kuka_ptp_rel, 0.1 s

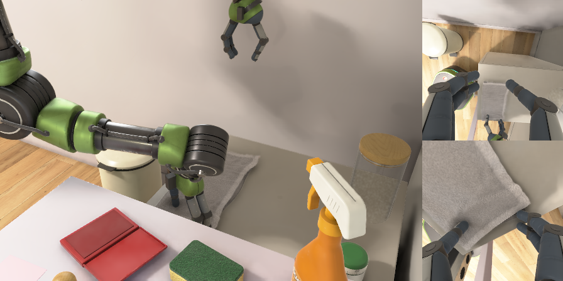R joints 42 -4 88 33 -112 53, 342 -378 21, 0 4 -100, -1 -100 -4, 83, tips 0 -51 145, 12 49 146, -12 50 146. L joints -28 45 54 23 -66 143, 681 -137 247, 0 0 -100, 48 -88 0, 45, tips 0 32 145, 12 -31 146, -12 -30 147. Torso joints 546. Camera 21 -938 639, 47 69 -55, 82 -57 0

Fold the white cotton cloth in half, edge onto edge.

R: PTP_REL {A1 -0.08, A2 -0.08, A3 0.07, A4 -0.25, A5 -0.26, A6 -0.52}
R: GRIP(89.6)
R: SET_index({index_x 0.0, index_y 1.2, index_z 0.0})
L: GRIP(45.4)
